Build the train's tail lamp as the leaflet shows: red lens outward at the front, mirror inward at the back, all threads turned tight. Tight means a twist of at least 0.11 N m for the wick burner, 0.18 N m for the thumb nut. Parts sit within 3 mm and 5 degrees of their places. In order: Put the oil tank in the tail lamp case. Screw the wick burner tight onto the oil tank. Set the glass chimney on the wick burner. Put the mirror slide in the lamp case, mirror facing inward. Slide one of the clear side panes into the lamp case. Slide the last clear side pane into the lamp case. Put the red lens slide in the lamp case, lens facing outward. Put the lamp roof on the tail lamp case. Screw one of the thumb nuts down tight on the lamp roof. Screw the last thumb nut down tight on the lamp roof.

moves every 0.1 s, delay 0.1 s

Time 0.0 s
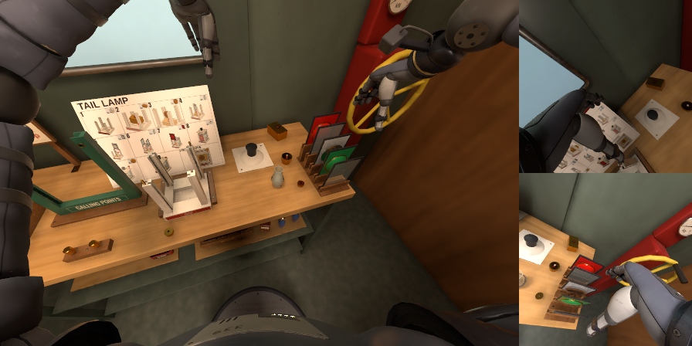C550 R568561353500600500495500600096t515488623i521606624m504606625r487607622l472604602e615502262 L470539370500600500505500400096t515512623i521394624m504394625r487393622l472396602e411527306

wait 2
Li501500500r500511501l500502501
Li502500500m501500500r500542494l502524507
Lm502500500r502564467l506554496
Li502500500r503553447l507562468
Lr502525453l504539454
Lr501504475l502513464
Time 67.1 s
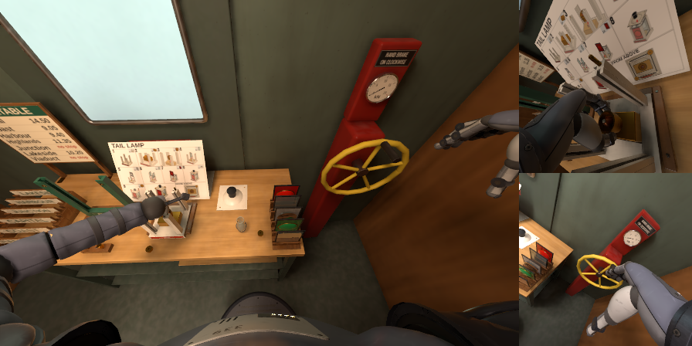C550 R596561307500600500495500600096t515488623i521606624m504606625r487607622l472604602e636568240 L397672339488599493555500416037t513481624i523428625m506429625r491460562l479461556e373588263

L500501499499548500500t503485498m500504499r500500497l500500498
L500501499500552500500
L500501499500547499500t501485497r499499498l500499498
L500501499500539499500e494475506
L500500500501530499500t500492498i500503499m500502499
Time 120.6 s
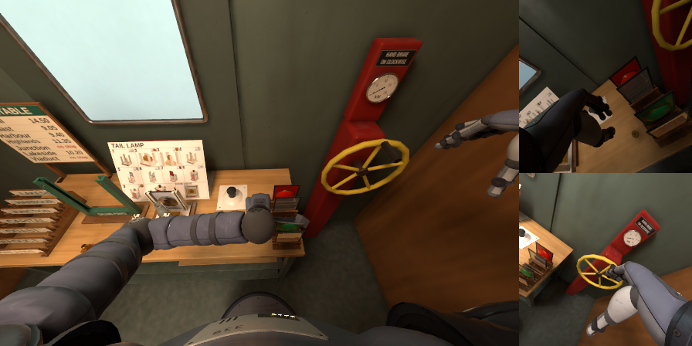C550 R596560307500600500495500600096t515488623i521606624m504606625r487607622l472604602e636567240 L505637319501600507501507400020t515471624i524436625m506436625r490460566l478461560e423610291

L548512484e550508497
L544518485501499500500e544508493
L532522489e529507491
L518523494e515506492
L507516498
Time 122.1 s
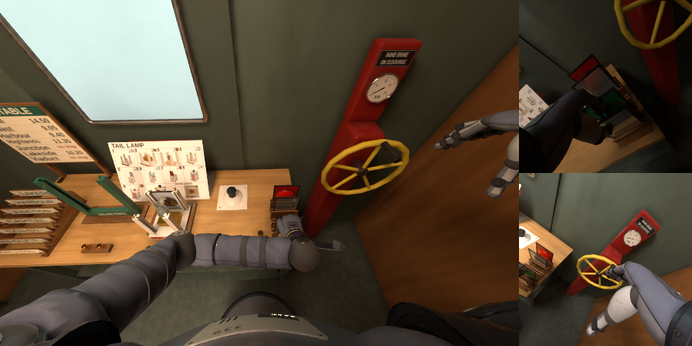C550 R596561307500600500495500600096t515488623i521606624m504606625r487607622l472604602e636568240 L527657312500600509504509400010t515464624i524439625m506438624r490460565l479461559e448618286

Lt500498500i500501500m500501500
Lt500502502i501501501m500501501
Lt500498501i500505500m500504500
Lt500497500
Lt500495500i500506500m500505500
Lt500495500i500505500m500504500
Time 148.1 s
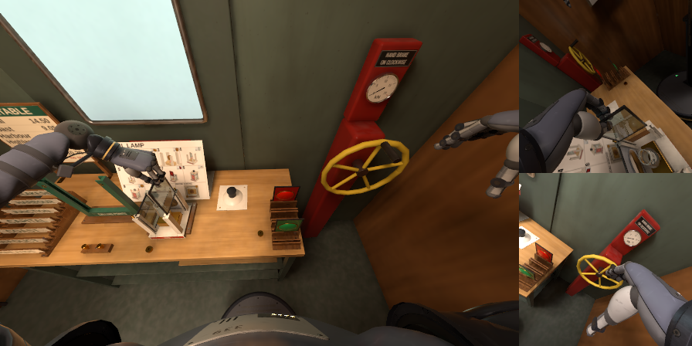C550 R596561307500600500495500600096t515488623i521606624m504606625r487607622l472604602e636568240 L412617339509600501400509497000t514458624i523444625m506444625r489458556l478458551e367567265

L500503500
hold
Lt502486494m499509495
hold
hold
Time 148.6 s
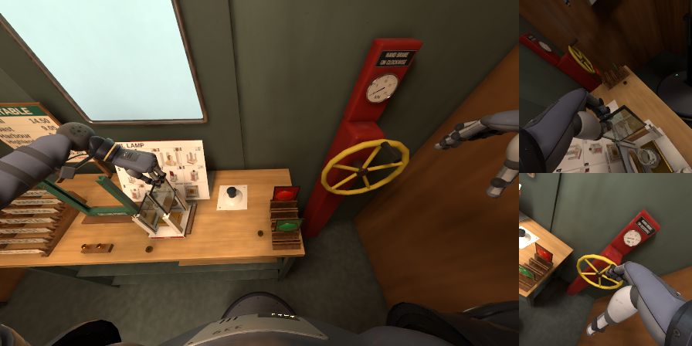C550 R596561307500600500495500600096t515488623i521606624m504606625r487607622l472604602e636568240 L412618339509600501400509497000t515458624i523444625m506445625r489458556l478458551e367567265

L501510499
L501520500499500501500
L501529500499500502500
L501534500500500502500
L500538500500500502500
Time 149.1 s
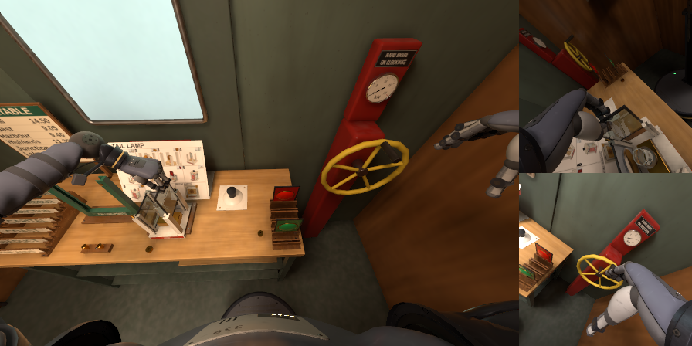C550 R596561307500600500495500600096t515488623i521606624m504606625r487607622l472604602e636568240 L412627339507600500400507497000t515459624i523445625m506445625r489458556l478458551e368570266

L500539500500500502500e505511504
L501540499501500503500e505510505
L501538499501500503500
L500532500
L500523500500500501500
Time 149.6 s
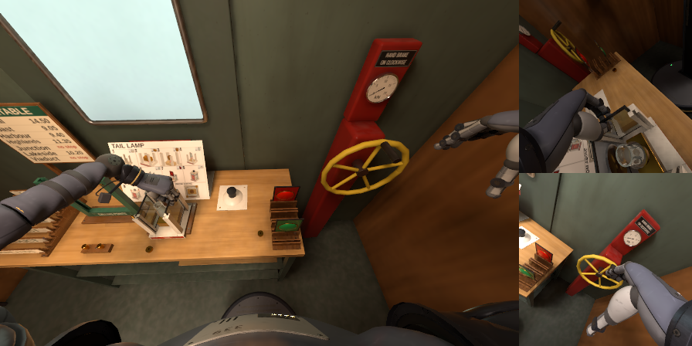C550 R596561307500600500495500600096t515488623i521606624m504606625r487607622l472604602e636568240 L412649338503600500400503497000t515459624i523445625m506445625r489458556l478458551e371577268

L500512500
hold
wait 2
Lt501489496i499506497m500506497
Lt500496499i500502499m500502499
Lt500501500i500499500m500499500
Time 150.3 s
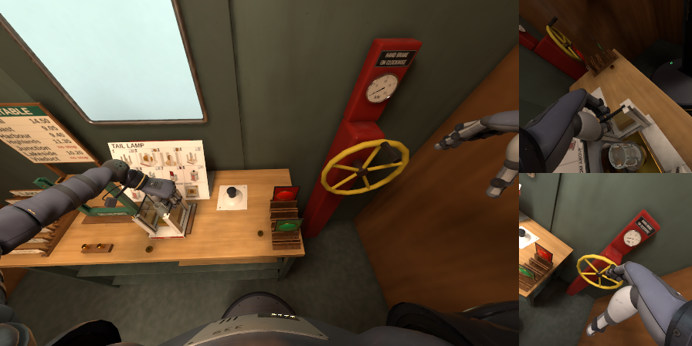C550 R596561307500600500495500600096t515488623i521606624m504606625r487607622l472604602e636568240 L412653339502600500400502497000t515459624i523445624m506445625r489458556l478458551e372579269

Lt500502500i500498500m500498500
Lt500503500i500496500m500497500
Lt500504500i500496500m500496500
Lt500508500i500494501m500494500r500500503l501502502
Lr500501504l500501503
Lr500502507l501502506
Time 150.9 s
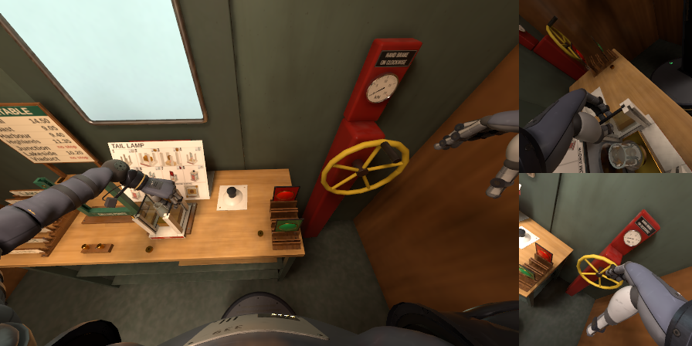C550 R596561307500600500495500600096t515488623i521606624m504606625r487607622l472604602e636568240 L412653339502600500400502497010t514465624i524439625m506440625r490458556l478459551e372579269

Lt501503500r500501504l500501504
Lr500500504
Lr500500502l500500502
L500498500i500499500m500499500r500500502
L501485500500499500500r500500502
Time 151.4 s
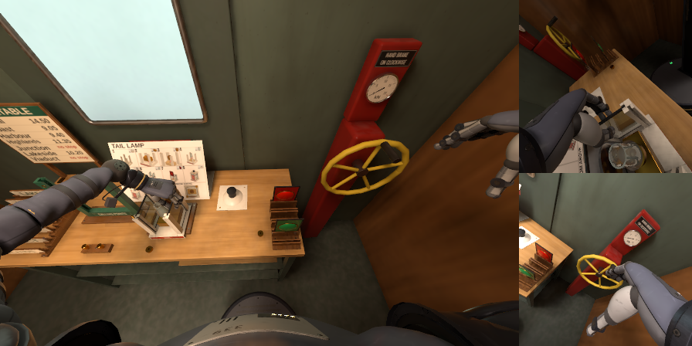C550 R596561307500600500495500600096t515488623i521606624m504606625r487607622l472604602e636568240 L412653339502600500400502497018t515470624i524437625m506437625r490459564l478461557e372579269

L504472500500496500500l501500501
L517469502500490500500r500501501l501500501
L532474503501485500500r500501501
L541482504501483499500l500500501e497492499
L545488505500482499500
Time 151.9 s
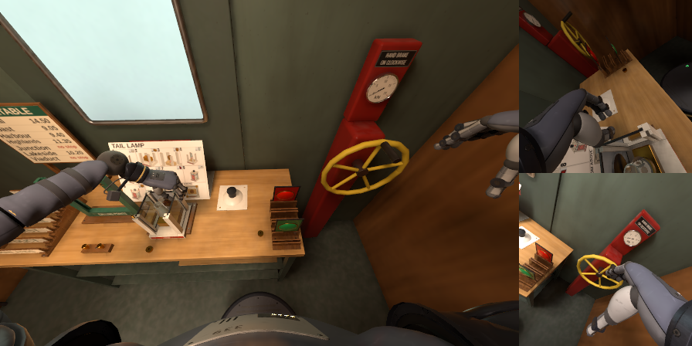C550 R596561307500600500495500600096t515488623i521606624m504606625r487607622l472604602e636568240 L422640340501600501402502481019t515470624i524436625m506436625r490460566l479461559e370575267

L547492506500482499500
L548493505501482499500
L547494504501482499500
L547493505501482499500
L547494505501482499500
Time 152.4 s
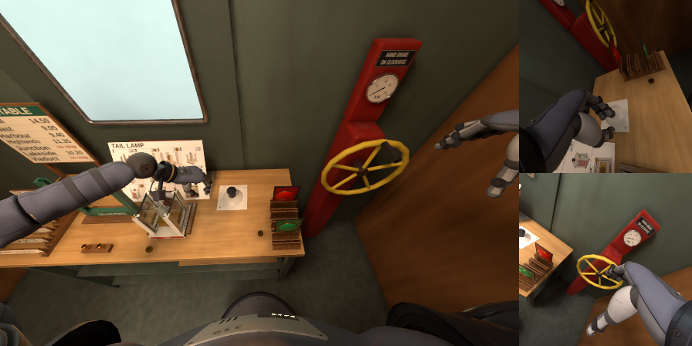C550 R596561307500600500495500600096t515488623i521606624m504606625r487607622l472604602e636568240 L447636342502600503413503450019t515470624i524436625m506436625r490460566l478461559e372574272

L547494505501481499500
L547494505501481499500
L547494506501481499500
L546494506501481499500e532517528
L546494505501482499500
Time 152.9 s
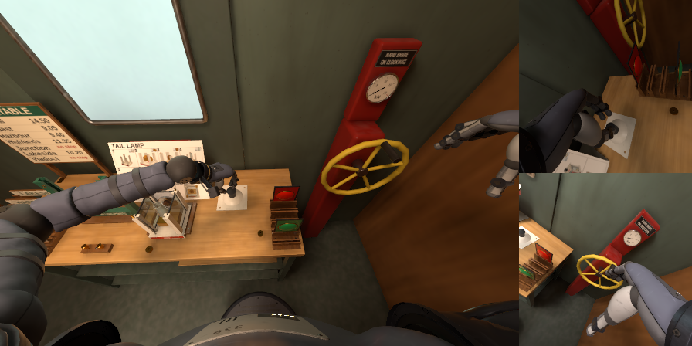C550 R596561307500600500495500600096t515488623i521606624m504606625r487607622l472604602e636568240 L472633345502600505435505424019t515470624i524436625m506436625r490460566l478461559e383582284

L547494505501482499500
L547494505501482499500
L547494505500482499500
L547494505500482499500e555510523
L547494505501482499500e558506521
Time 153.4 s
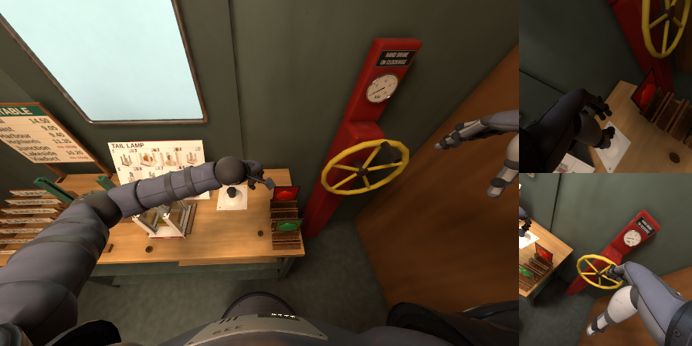C550 R596561307500600500495500600096t515488623i521606624m504606625r487607622l472604602e636568240 L497630348502600506464506407019t515470624i524436625m506436625r490460566l478461559e407591299

L547495505501482500500e560505517
L547498504501482500500e562505511
L544501504501483499500e559503506
L534509503501485499500e547503501
L522514502501489500500e532500500
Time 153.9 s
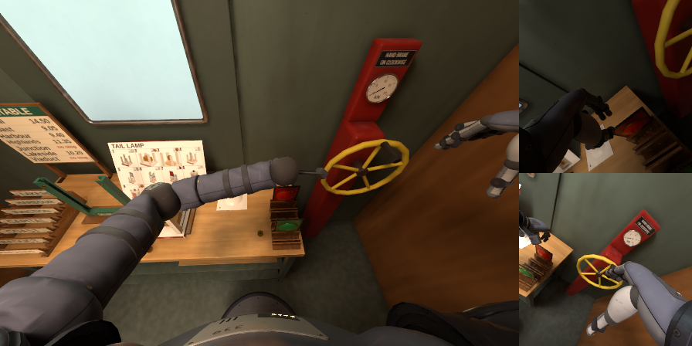C550 R596561307500600500495500600096t515488623i521606624m504606625r487607622l472604602e636568240 L522629351501600508496508400019t515470624i524436625m506436625r490460566l478461559e438594307

L510510501501494500500e516498500
hold
L499500500
hold
L500502499
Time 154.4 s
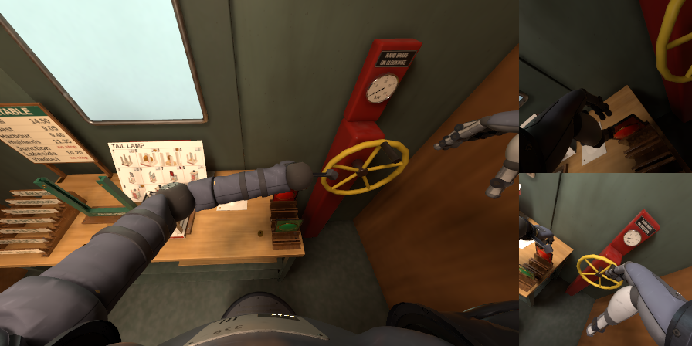C550 R596561307500600500495500600096t515488623i521606624m504606625r487607622l472604602e636568240 L526633351500600509504509400019t515470624i524436625m506436625r490460566l478461559e448594307

L500510499e498499501
L500518499t500497500i500504500m500503500e498497502
L499519500t500498500i500502500m500501500e499499501
L499516500t500492498i499504499m500503499r500499498l501500498
L500509499t500501500i500501500m500499500r501500500l501500500
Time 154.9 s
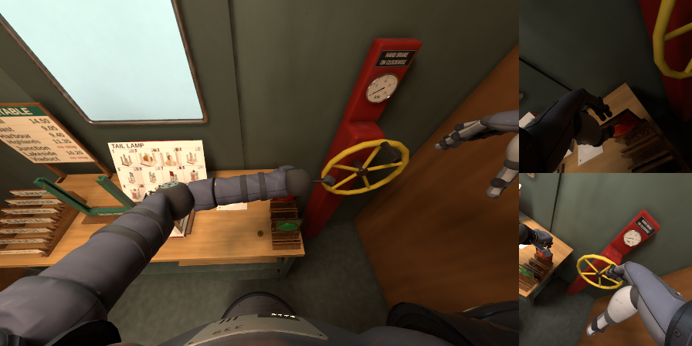C550 R596561307500600500495500600096t515488623i521606624m504606625r487607622l472604602e636568240 L526640351500600509504509400015t515468624i524438625m506438625r490460566l478461559e447593307

L500503499t500495499i500504499m500503499r500500499l501500499
Lt500502501i501500500m500501501r500500501l500500501
Lt500499500i500501500m500501500
Lt500494498i499503499m500503499r500500498l500500499
Lt500498501i500503501m500504501r500500501l500500501
Li500503501m500503501r500500501
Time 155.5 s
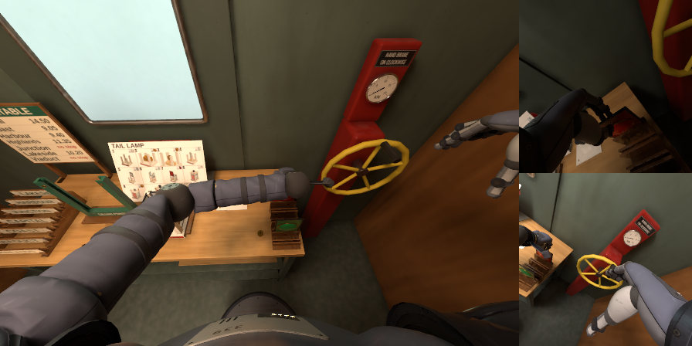C550 R596561307500600500495500600096t515488623i521606624m504606625r487607622l472604602e636568240 L526641351500600509504509400009t515465623i523441625m506440624r490460566l479461559e447594306

Lt500501502i501502501m500503501
Lt500497501i500506500m500505500
L500500500t500495500i500506500m500505500
Lt500494500i500502500m501500500
Lt500495498i499504498m500502498r500500499l500500499
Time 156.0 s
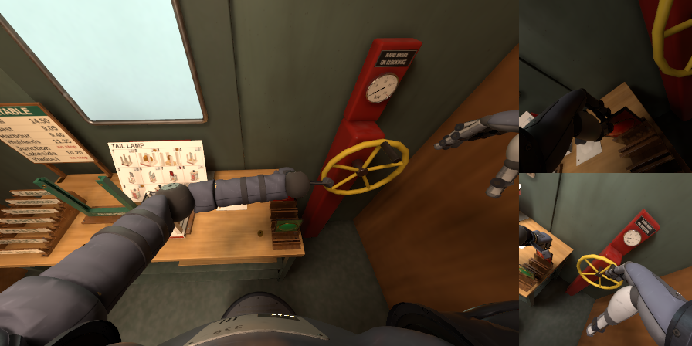C550 R596561307500600500495500600096t515488623i521606624m504606625r487607622l472604602e636568240 L526641351500600509504509400002t515462625i524446627m506445626r490460566l478461560e447594306

Lt501488496i498507497m500505497r500500497l501500498
Lt502482492i497511495m499509495l501500497
Lt502482492i497512495r500500497
Lt502481493m499509496r500500497l501500497
Lt502482493r500500497
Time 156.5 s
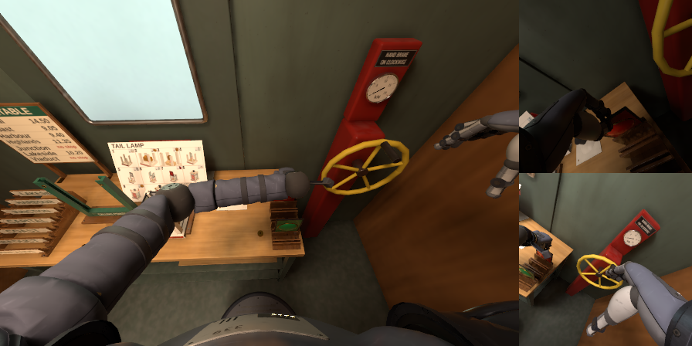C550 R596561307500600500495500600096t515488623i521606624m504606625r487607622l472604602e636568240 L526641351500600509504509400000t515460624i524447626m506446625r490460563l479461557e447594306

Li497511496r500500497l500500498
Lr500500497l500500498
hold
L499500499r500499497l500499498
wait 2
Lr500499498l500499498
hold
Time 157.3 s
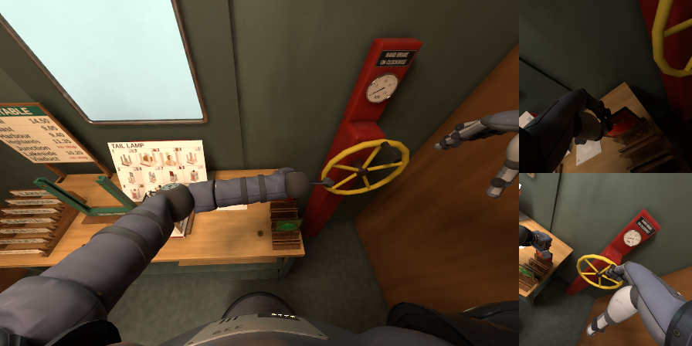C550 R596561307500600500495500600096t515488623i521606624m504606625r487607622l472604602e636568240 L526641351500600509504509400000t515460624i524446626m506446625r490459557l478459552e447594306

hold
L500484499r499498499
L497468498
L483461496
L466466493e466487506
L453474491e455490502
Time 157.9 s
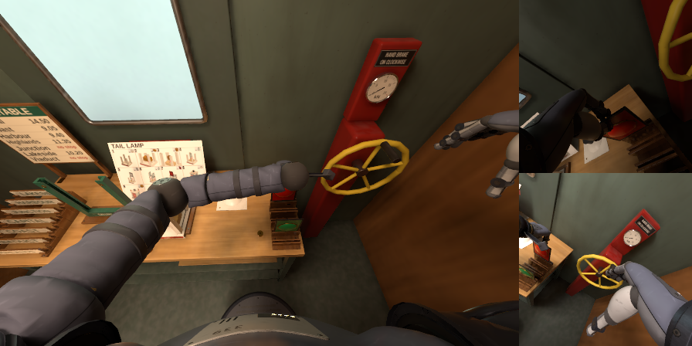C550 R596561307500600500495500600096t515488623i521606624m504606625r487607622l472604602e636568240 L521629350500600509504509400000t515460624i524447626m506446625r490457556l478459551e443591308

L447482489e450494497
L445488489e448495492
L446489489
L446489488
L446490488
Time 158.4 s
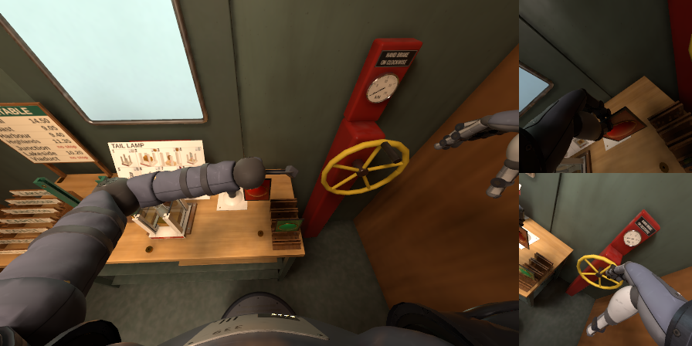C550 R596561307500600500495500600096t515488623i521606624m504606625r487607622l472604602e636568240 L493621344500600509504509400000t515460624i524447626m506446625r490457556l478459551e417587305

L446490488e448489476
L445490488e449485472
L446490488e450484467
L446490488e452483462
L447490488e456481458
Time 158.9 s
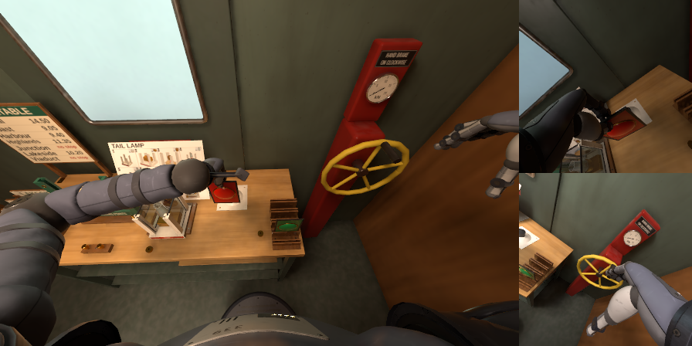C550 R596561307500600500495500600096t515488623i521606624m504606625r487607622l472604602e636568240 L464616337500600509504509400000t515460624i524447626m506446625r490457556l478459551e389582291

L447490488e458478453
L446489488e462475448
L446490488e467472445
L446490488
L446489489
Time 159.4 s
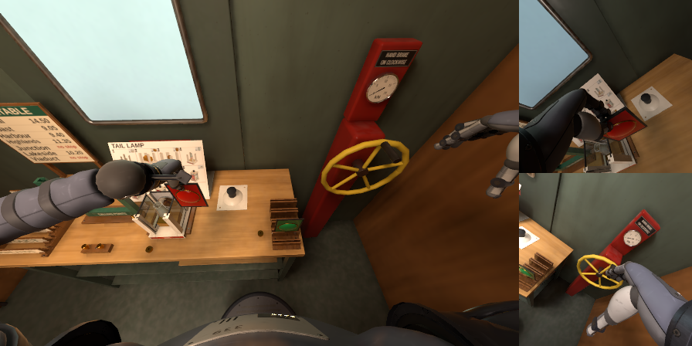C550 R596561307500600500495500600096t515488623i521606624m504606625r487607622l472604602e636568240 L435611331500600509504509400000t515460624i524447626m506446625r490457556l478459551e367569264

L446490488
L446491488
L447496488
L450502489
L466513493
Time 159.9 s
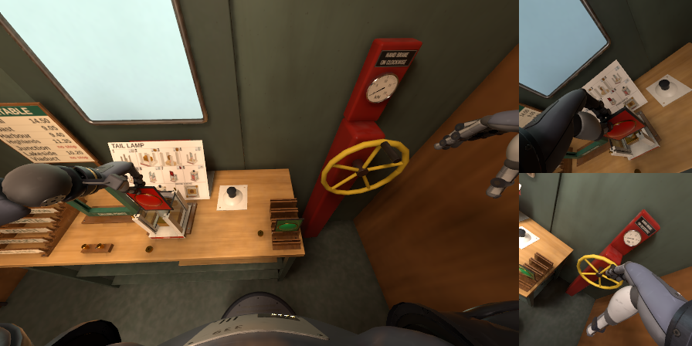C550 R596561307500600500495500600096t515488623i521606624m504606625r487607622l472604602e636568240 L406607325500600509504509400000t515460624i524447626m506446625r490457556l478459551e360553233

L483520497
L495516500499500501500
hold
hold
hold
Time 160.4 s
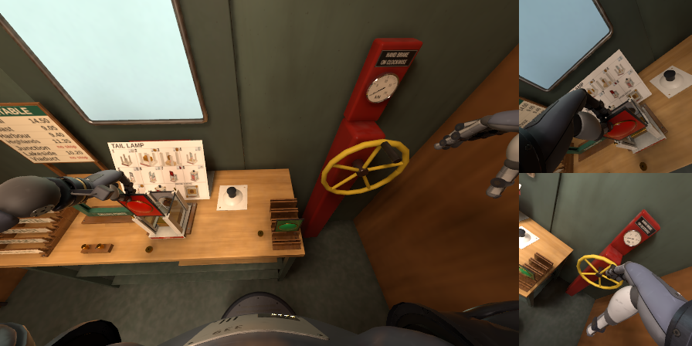C550 R596561307500600500495500600096t515488623i521606624m504606625r487607622l472604602e636568240 L399613323500600508504508400000t515460624i524447626m506446625r490457556l478459551e360549227

hold
hold
hold
L501499501
hold
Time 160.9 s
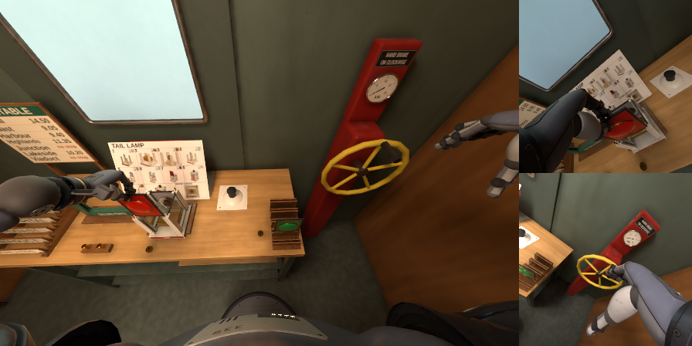C550 R596561307500600500495500600096t515488623i521606624m504606625r487607622l472604602e636568240 L399613323500600508504508400000t515460624i524447626m506446625r490457556l478459551e360549227

L500499500
hold
hold
L498500501500499500500
L496501501499497500500
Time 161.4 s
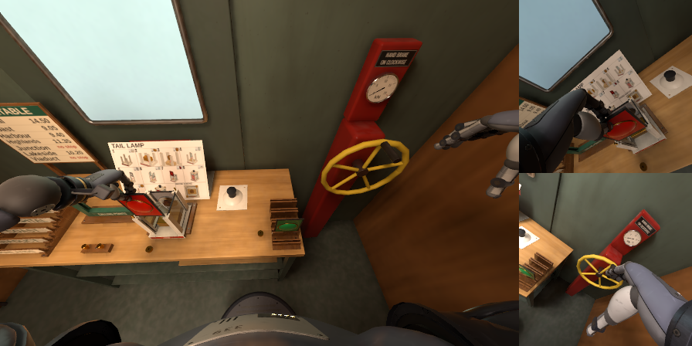C550 R596561307500600500495500600096t515488623i521606624m504606625r487607622l472604602e636568240 L399613324500600508504508400000t515460624i524447626m506446625r490457556l478459551e360549227

L497503501
L499504500
L500503500
hold
hold
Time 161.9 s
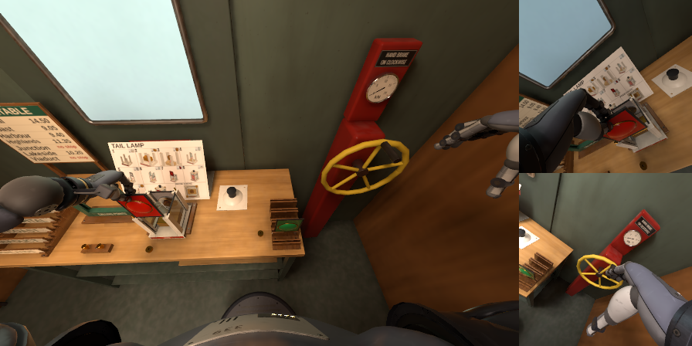C550 R596561307500600500495500600096t515488623i521606624m504606625r487607622l472604602e636568240 L398615324499600507506507400000t515460624i524447626m506446625r490457556l478459551e360549228

hold
hold
hold
hold
hold
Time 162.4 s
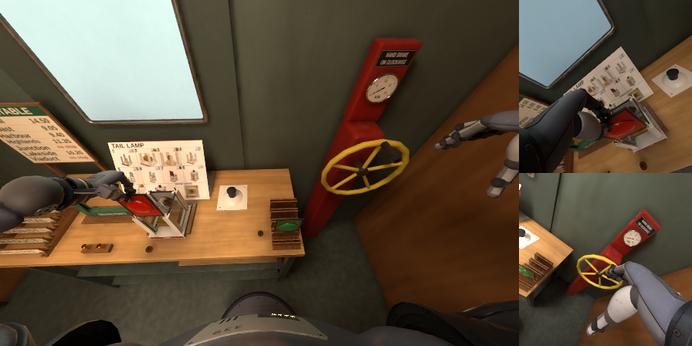C550 R596561307500600500495500600096t515488623i521606624m504606625r487607622l472604602e636568240 L398615324499600507506507400000t515460624i524447626m506446625r490457556l478459551e360550228

hold
hold
L501500499
hold
hold
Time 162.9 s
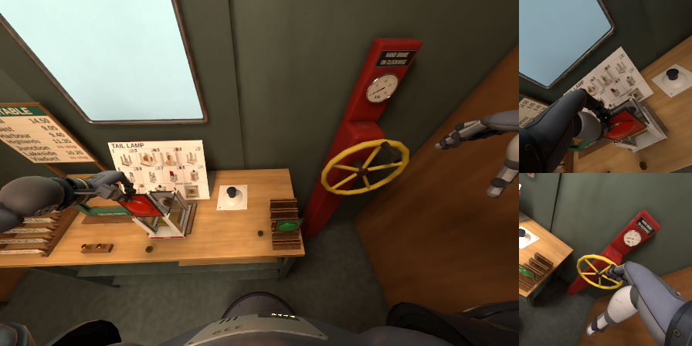C550 R596561307500600500495500600096t515488623i521606624m504606625r487607622l472604602e636568240 L398615324499600507506507400000t515460624i524447626m506446625r490457556l478459551e360550228

L500500499
L500502499
L500504499
L500504500
L500504500
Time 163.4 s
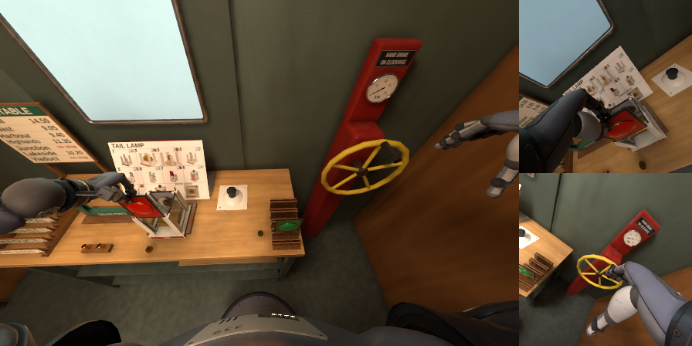C550 R596561307500600500495500600096t515488623i521606624m504606625r487607622l472604602e636568240 L398616324499600507506507400000t515460624i524447626m506446625r490457556l478459551e360550228

L501504500
L501503500
hold
hold
hold
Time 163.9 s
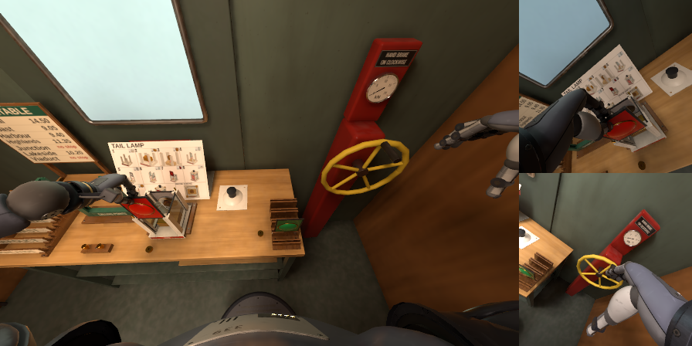C550 R596561307500600500495500600096t515488623i521606624m504606625r487607622l472604602e636568240 L398618324499600507506507400000t515460624i524447626m506446625r490457556l478459551e360550229

L500509500
L499520501499501499500
L499529501
L500534501499500500500
L500538500498500500500
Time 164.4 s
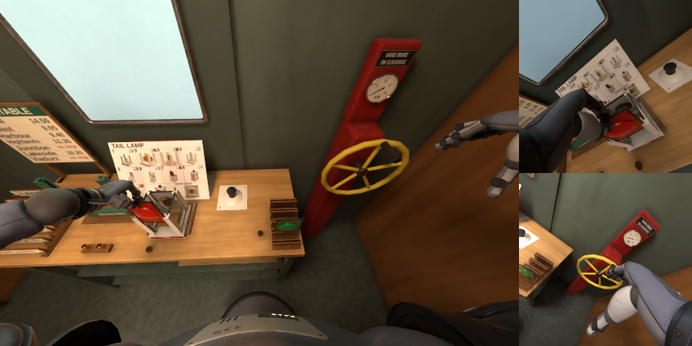C550 R596561307500600500495500600096t515488623i521606624m504606625r487607622l472604602e636568240 L398628324500600506506506400000t515460624i524447626m506446625r490457556l478459551e360552231

L500539500498500500500
L500539500498500500500
L501538500498500500500
L501532500
L500523500499499500500
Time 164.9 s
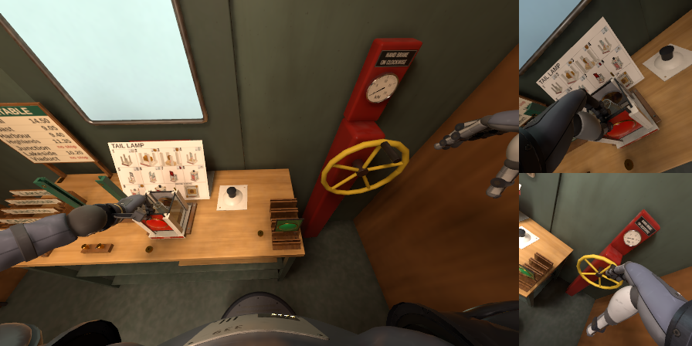C550 R596561307500600500495500600096t515488623i521606624m504606625r487607622l472604602e636568240 L398649324500600502505502400000t515460624i524447626m506446625r490457556l478459551e360561239

L500511500
L500503500
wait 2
Lt502486495i498508497m499506497
Lt501495498i500503499m500502499
Lt500501500i500499500m500499500
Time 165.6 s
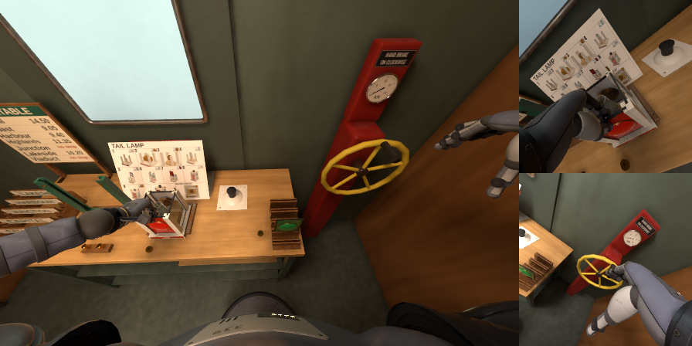C550 R596561307500600500495500600096t515488623i521606624m504606625r487607622l472604602e636568240 L398653324500600502506501400000t515461624i524447626m506446625r490457556l478459551e361564241

Lt500502500i500498500m500498500
Lt500503500i500496500m500496500
Lt500504500i500496500m500496500
Lt500508500i500491500m500492500r500502504l500500503
Lt500506500m500494500r500501504l500501503
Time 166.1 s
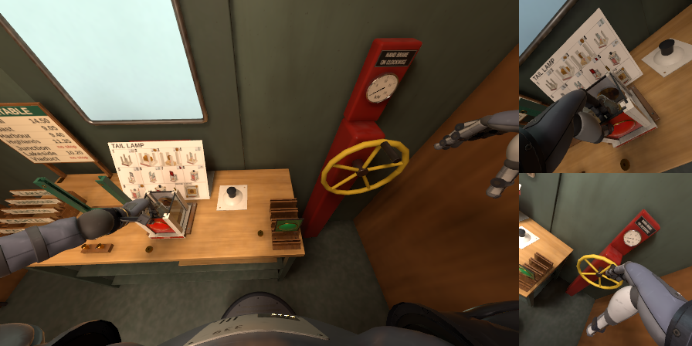C550 R596561307500600500495500600096t515488623i521606624m504606625r487607622l472604602e636568240 L398653324500600501506501400008t515465625i524443626m506442625r490457556l478459551e361564241

Lr500502507l501502506
Lr500500504l500501504
Li500500499l500500503
Lr500500502l500500502
L500497500t500503500i500497500m500496500r500500502
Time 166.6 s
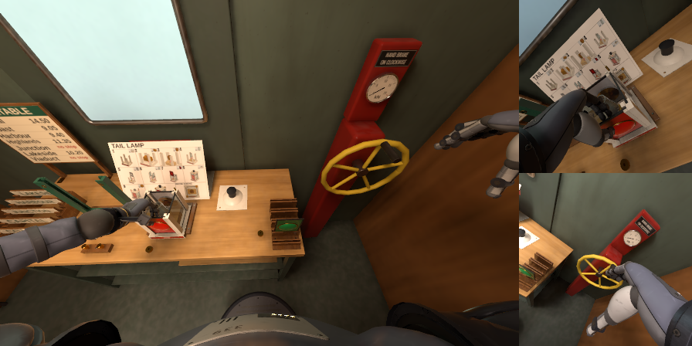C550 R596561307500600500495500600096t515488623i521606624m504606625r487607622l472604602e636568240 L398653324500600501506501400019t515470624i524436625m506437625r490459562l478460557e361564241

L500485500t500512500i500488500m500488500r500500502
L502471501t500520500i500480500m500480500r500500502l501500501
L511465508t500518500i500482500m500482500
L523467517500501500500r500501501
L533480525r500501501l500501501e505514528
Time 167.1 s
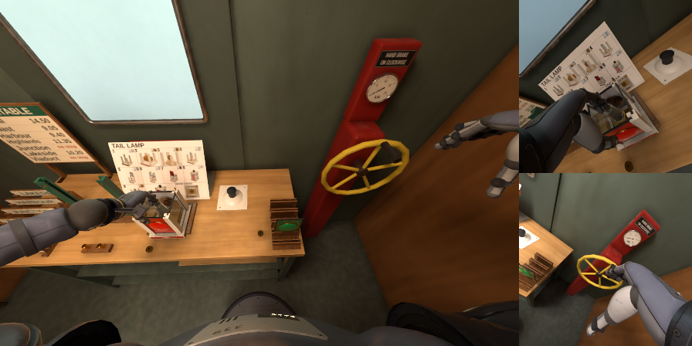C549 R596561307500600500495500600096t515488623i521606624m504606625r487607622l472604602e636568240 L402641327500600502506502400057t515489625i524417625m506417625r490459565l479460559e360561240

L540495530e509522540
L542505532e514526546
L542511531499500500500
L541514530
L540516530500501500500
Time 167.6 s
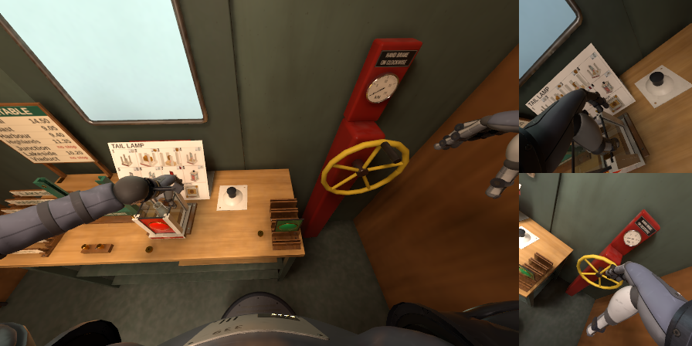C550 R596561307500600500495500600096t515488623i521606624m504606625r487607622l472604602e636568240 L423641342500600500505500400062t515492625i524415626m506415625r490460566l478461560e366572260

L540517529
L540518529
L540518529
L539519529e536518534
L538521529e537516531
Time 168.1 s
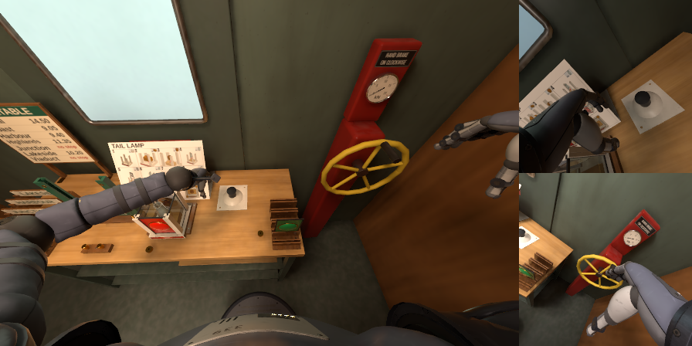C550 R596561307500600500495500600096t515488623i521606624m504606625r487607622l472604602e636568240 L445651358500600500504500400062t515492625i524415626m506415625r490460566l478461560e382586280

L537523528500501500500e539516527
L535528525e540517522
L530532521e539517517
L520531514
L510526507
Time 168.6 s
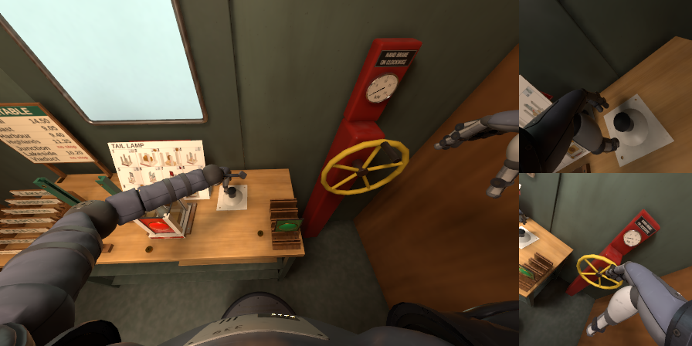C550 R596561307500600500495500600096t515488623i521606624m504606625r487607622l472604602e636568240 L463665372500600499503499400062t515491625i524415626m506415625r490460566l478461560e403595294

L503516502
hold
L499500500
hold
L500501500
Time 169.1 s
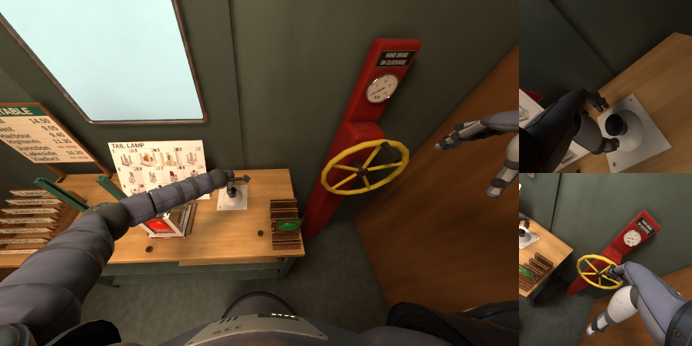C550 R596561307500600500495500600096t515488623i521606624m504606625r487607622l472604602e636568240 L464671373500600500504500400062t515491625i524415626m506415625r490460566l478461560e409598295

L499509500
L499518500t500496500i500504500m500504500
L499519500t500495500i500505500m500505500
L499516500m500505500
L500509500i500501500m500501500
